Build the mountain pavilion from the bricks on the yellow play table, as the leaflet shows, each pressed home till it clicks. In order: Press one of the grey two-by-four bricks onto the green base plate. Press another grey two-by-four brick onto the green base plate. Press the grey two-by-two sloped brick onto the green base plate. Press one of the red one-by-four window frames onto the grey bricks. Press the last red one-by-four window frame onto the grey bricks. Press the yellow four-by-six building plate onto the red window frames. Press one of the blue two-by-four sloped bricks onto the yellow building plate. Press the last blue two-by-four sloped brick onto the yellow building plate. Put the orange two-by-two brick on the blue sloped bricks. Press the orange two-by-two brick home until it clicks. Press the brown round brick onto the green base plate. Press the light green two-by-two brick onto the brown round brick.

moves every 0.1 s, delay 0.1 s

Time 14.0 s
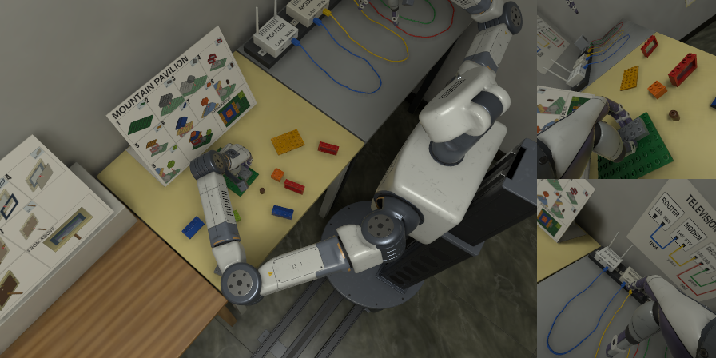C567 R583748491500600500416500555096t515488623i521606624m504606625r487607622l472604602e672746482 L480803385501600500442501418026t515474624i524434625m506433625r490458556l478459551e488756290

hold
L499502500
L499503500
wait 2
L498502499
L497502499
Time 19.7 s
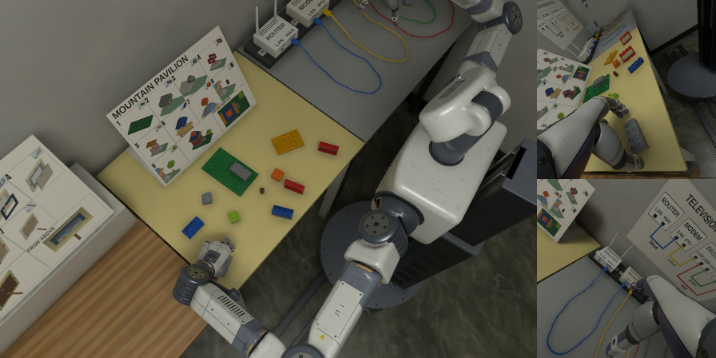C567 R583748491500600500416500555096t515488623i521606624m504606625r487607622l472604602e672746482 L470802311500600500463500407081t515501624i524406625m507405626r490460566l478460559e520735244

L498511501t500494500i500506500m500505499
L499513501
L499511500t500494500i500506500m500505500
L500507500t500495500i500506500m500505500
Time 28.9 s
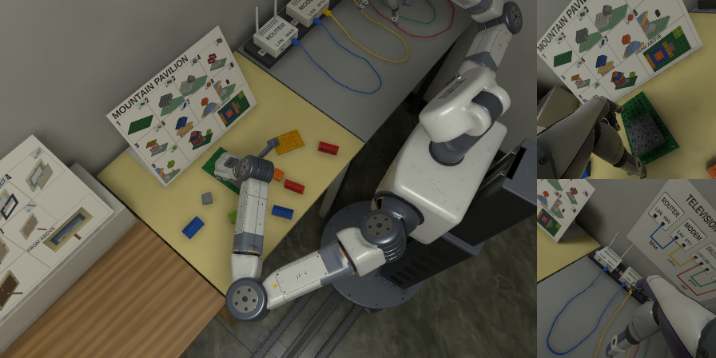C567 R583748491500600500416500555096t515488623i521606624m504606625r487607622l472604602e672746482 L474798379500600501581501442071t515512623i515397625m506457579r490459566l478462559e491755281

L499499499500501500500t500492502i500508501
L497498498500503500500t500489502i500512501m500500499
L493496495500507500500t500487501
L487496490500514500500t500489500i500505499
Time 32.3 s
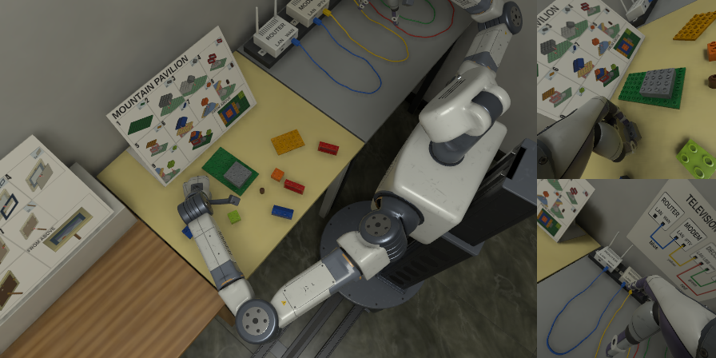C567 R583748491500600500416500555096t515488623i521606624m504606625r487607622l472604602e672746482 L454807363500600500518500402015t515474624i516433625m506456570r490460562l479461556e497753269

L500494500m500500497r500500497l501499498
L501488501500502500500
L504483508500507500500m500500497r500499497l500499498
L508480516500514500500
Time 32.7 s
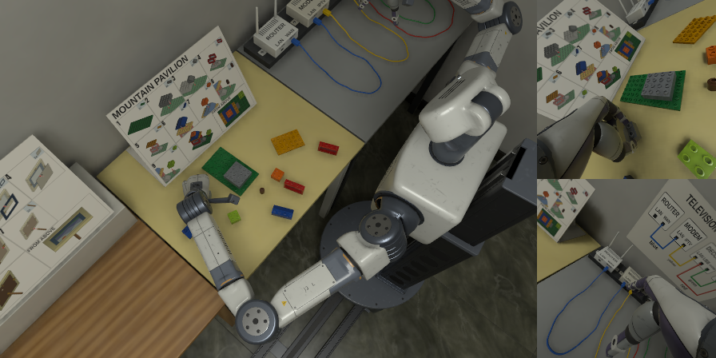C567 R583748491500600500416500555096t515488623i521606624m504606625r487607622l472604602e672746482 L454803363500600500516500401015t515474624i516433625m506456566r491460559l479460553e497752269

L512481525500522500500e486500525
L516484532500528499500m500499498r499499499l500499499e483502534
L517488535500531499500e483504540
L517492535500531499500
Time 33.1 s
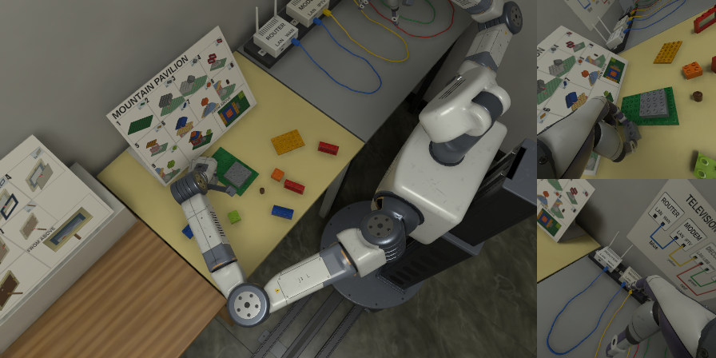C567 R583748491500600500416500555096t515488623i521606624m504606625r487607622l472604602e672746482 L460796375501600500482501402015t515474624i516433625m506456563r490459557l478459552e492752278

L516498532501528499500t502482495r500498499l500500499
L514503527501524499500
L510511519500518500500
L507517513500512500500
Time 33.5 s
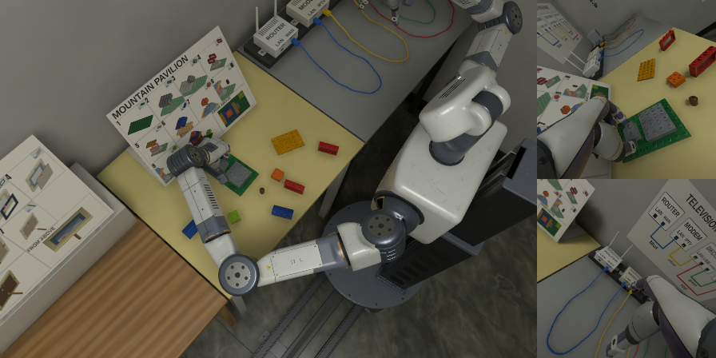C567 R583748491500600500416500555096t515488623i521606624m504606625r487607622l472604602e672746482 L466795388502600501446502416015t515474624i516433625m506455563r490457556l478458551e486755295

L503518506
L501515502
L500509500500500500500
hold
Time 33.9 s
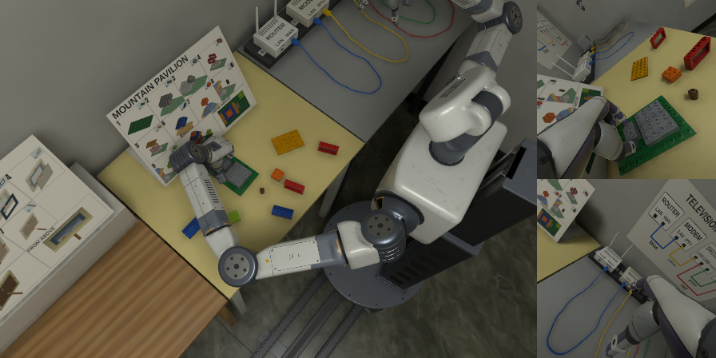C567 R583748491500600500416500555096t515488623i521606624m504606625r487607622l472604602e672746482 L467802390502600501440502420015t515474624i516433625m506455563r490457556l478458551e486758301

hold
hold
L501502499499499501500
L503504498498498501500
L502504498
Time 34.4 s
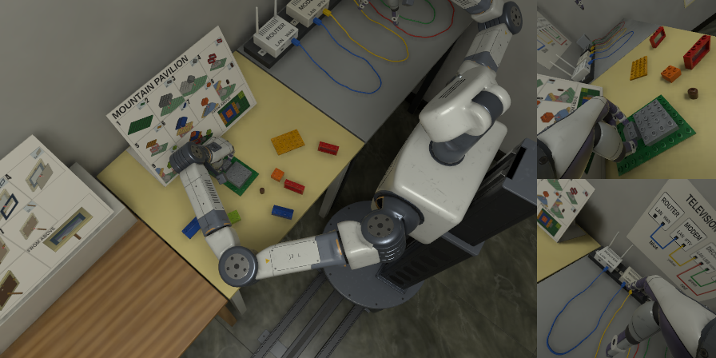C567 R583748491500600500416500555096t515488623i521606624m504606625r487607622l472604602e672746482 L467803390502600500440501420015t515474624i516433625m506455563r490457556l478458551e486759301

L501504499
L500504500
L500503500
hold
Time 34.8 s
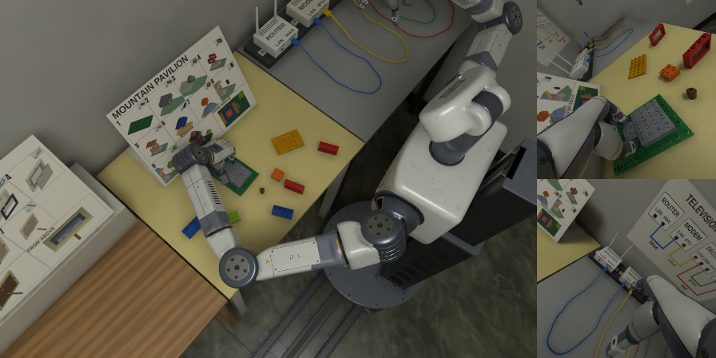C567 R583748491500600500416500555096t515488623i521606624m504606625r487607622l472604602e672746482 L468804389501600499441500419015t515474624i516433625m506455563r490457556l478458551e486759300

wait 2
L500504500t503474491i503524491
L500505500t504470489i505529489
L500506500t504469489
L500508501
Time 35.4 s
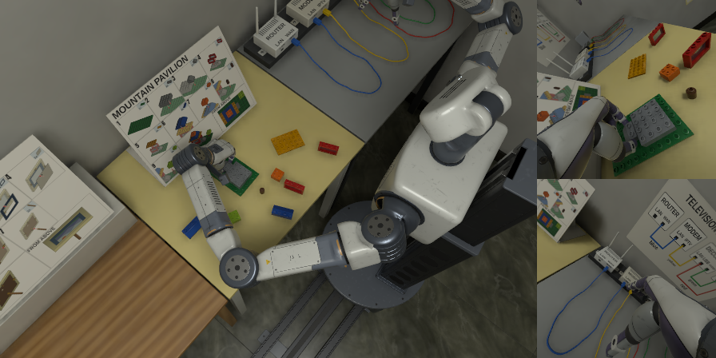C567 R583748491500600500416500555096t515488623i521606624m504606625r487607622l472604602e672746482 L468805389501600499441500419014t515473624i515433625m506455563r490457556l478458551e486759300

L499510501
L499511500
L500510500
hold
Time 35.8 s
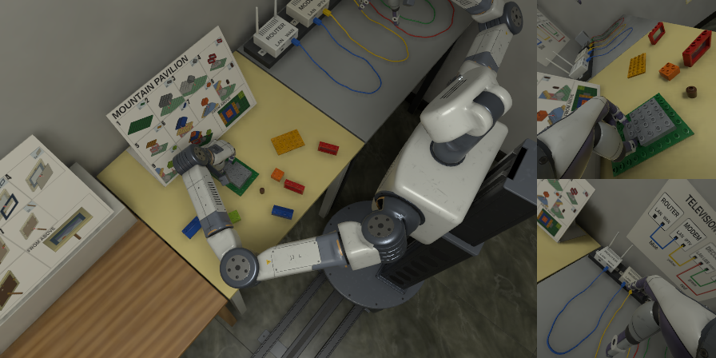C567 R584748491500600500416500555096t515488623i521606624m504606625r487607622l472604602e672746482 L468806389501600499441500419014t515473624i515434625m506455563r490457556l478458551e486760300

hold
L500505500t501484496i502515496e499497499
L500501500500500500500t499500500i500501500
L500500500t500502500i500498500
Lt500504500i500496500
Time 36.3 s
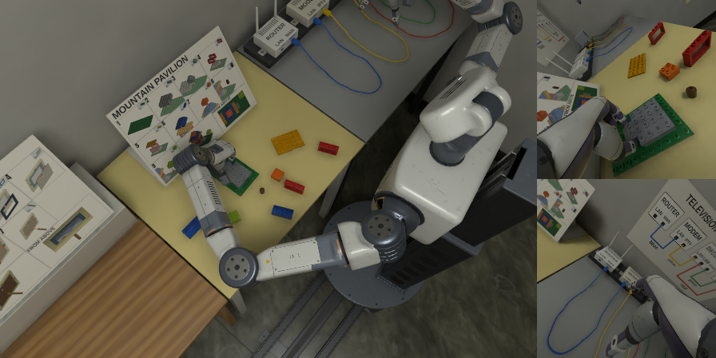C567 R583748491500600500416500555096t515488623i521606624m504606625r487607622l472604602e672746482 L468805389501600499441500419016t515475624i515433625m506455563r490457556l478458551e486758300

Lt500507500i500493500m500501503r500501502l500501501
Li500493500m500500506r500503503l501503503
Lt500503500i500497500m500500506r500502506l501502505
L500499500m500500506r500501504
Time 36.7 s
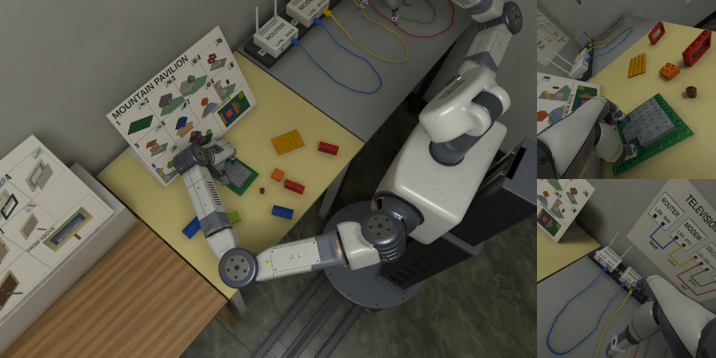C567 R583748491500600500416500555096t515488623i521606624m504606625r487607622l472604602e672746482 L468805389501600499441500419024t515480624i515427625m506456565r490458557l478459551e486759300

L500494500m500501505l500500502
L501487500500501500500t500499500m500500504r500500502l500500502
L506481498500504500500
L512479496500509500500t500506500i500494500m500500501r500500502
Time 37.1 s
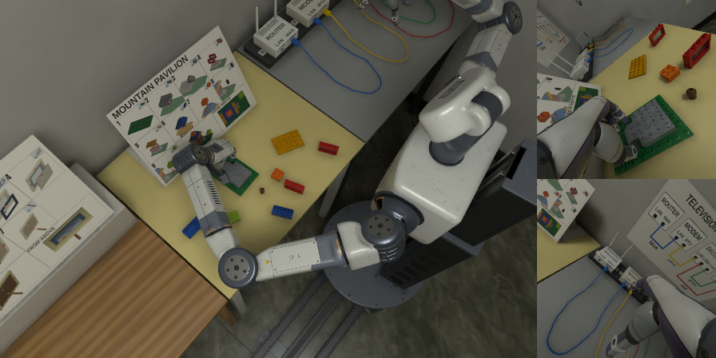C567 R583748491500600500416500555096t515488623i521606624m504606625r487607622l472604602e672746482 L468803389501600499441500419026t515482624i515425625m506457573r490460562l478461556e486758300

L524481492500517500500t500518500i500482500r500500502l501500502
L534484489500524500500t500519500i500481500r500500502
L540488486500529500500i500488500r500500502l500500502
L543491486500531500500l500500501
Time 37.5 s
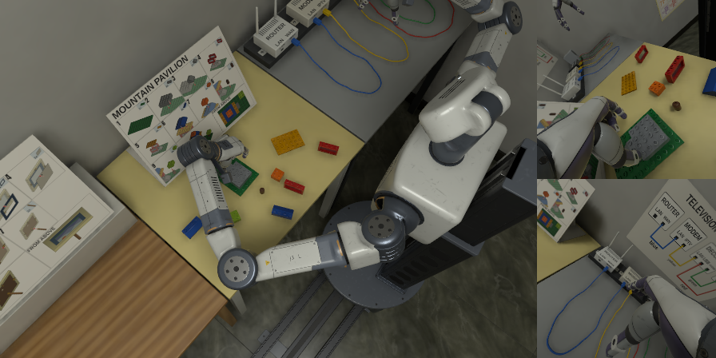C567 R583748491500600500416500555096t515488623i521606624m504606625r487607622l472604602e672746482 L475796387500600499428500431043t515493625i515413626m506456574r490460564l479461558e485756299

L544494486500531499500e499498504
L544495486500531499500e499499505
L544497485500532499500e499501507
L544500485499532500500e499503510
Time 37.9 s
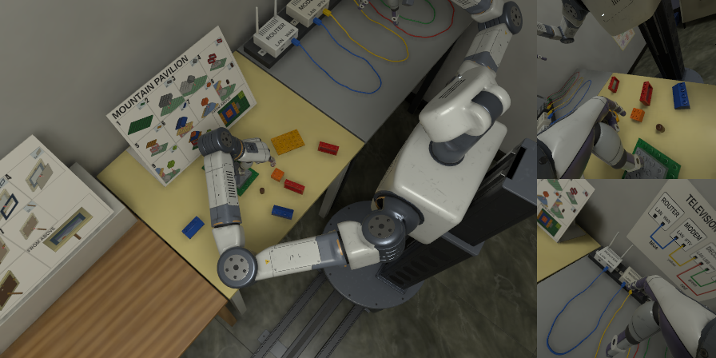C567 R583748491500600500416500555096t515488623i521606624m504606625r487607622l472604602e672746482 L495792381500600500403500474056t515501624i515406626m506457574r490460566l479461560e485755300

L542502486499530500500e499504512
L538504488500527499500e500506514
L532507490500523499500e500506512
L526508491500519499500
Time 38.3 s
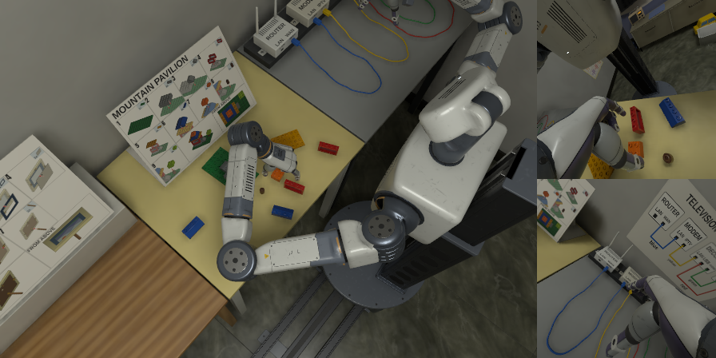C567 R583748491500600500416500555096t515488623i521606624m504606625r487607622l472604602e672746482 L513792375499600500401499517056t515501624i515406626m506457574r490460566l479461560e485757304

L518509494500513500500
L511509497499507500500
L505506499499503499500
L502503500
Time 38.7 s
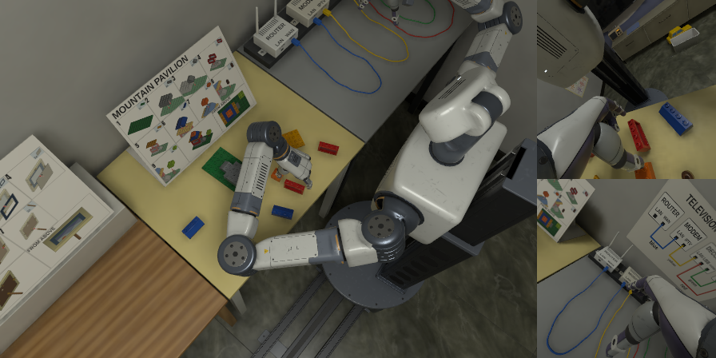C567 R583748491500600500416500555096t515488623i521606624m504606625r487607622l472604602e672746482 L521796373499600500407499537056t515501624i515406626m506457574r490460566l479461560e485759308

L500501500
hold
hold
L501507500
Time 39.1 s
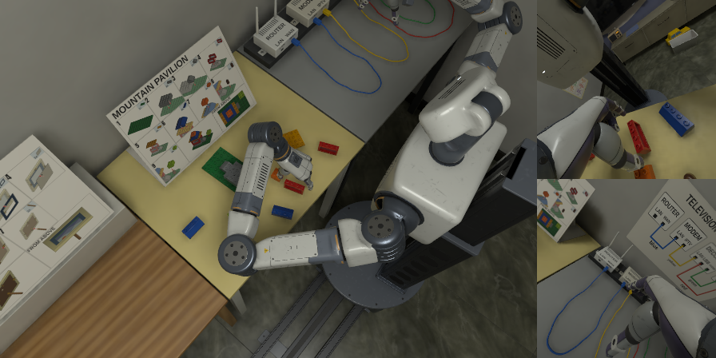C567 R583748491500600500416500555096t515488623i521606624m504606625r487607622l472604602e672746482 L522797372500600500407500538056t515501624i515406626m506457574r490460566l479461560e485760308

L501513500t500495500i500504500
L501515500
L500512500i500504500
L500508500t500496500i500504500
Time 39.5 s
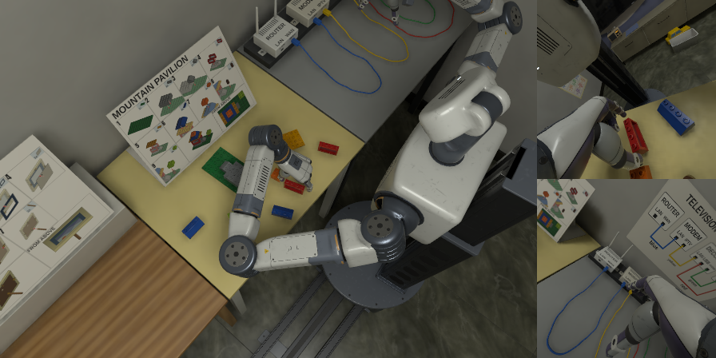C567 R583748491500600500416500555096t515488623i521606624m504606625r487607622l472604602e672746482 L522802372501600500407501538050t515497624i515409626m506457574r490460566l479461560e486762307

Lt500496500i500504500
L500501500t500496500i500504500
Lt500496500i500504500
Lt500496500i500504500
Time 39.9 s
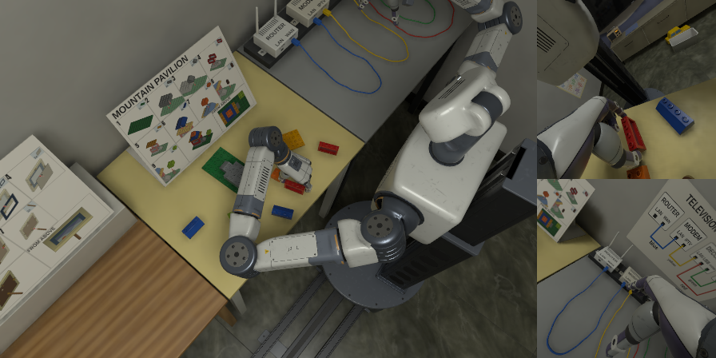C567 R583748491500600500416500555096t515488623i521606624m504606625r487607622l472604602e672746482 L522803372500600500407500538044t515493624i515413626m506457574r490460566l479461560e486763307

Lt500496500i500504500
Li500504500
Lt501487499i501513499m500500498r500500498l500499498
Lt502479498i502521498m500500497r500500497l501500497
Lt502477497i502523497m500500497r500500497l501500497
Lt501475496i502524496m500500497r500500497l501499497
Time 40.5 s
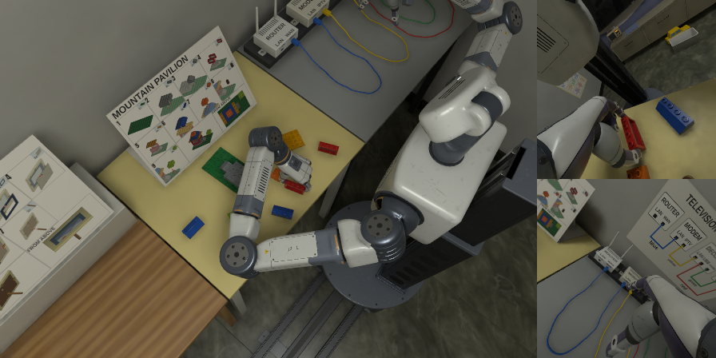C567 R583748491500600500416500555096t515488623i521606624m504606625r487607622l472604602e672746482 L522803372500600500407500538039t515490624i515417626m506456572r490460564l479461557e486763307

Li502524496m500500497r500500497l501500498
L500499500t501476497m500500497r500500497l500500498
L500494500t502476497m500500497r500500497l500500498
L499487501500499500500
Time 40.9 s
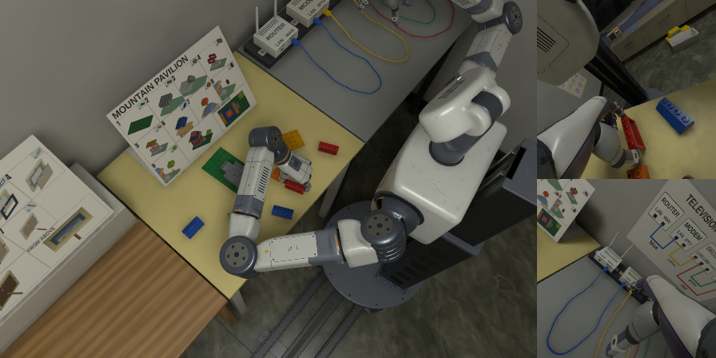C567 R583748491500600500416500555096t515488623i521606624m504606625r487607622l472604602e672746482 L522803372500600500407500538038t514490624i515417625m506456568r490460560l479460555e486763307

L495481501500491501500m500500497r500499497l500499498
L490479501500482501500
L484481501500473500500
L481485502500468499500m500499498r499499499l500499499e501487471
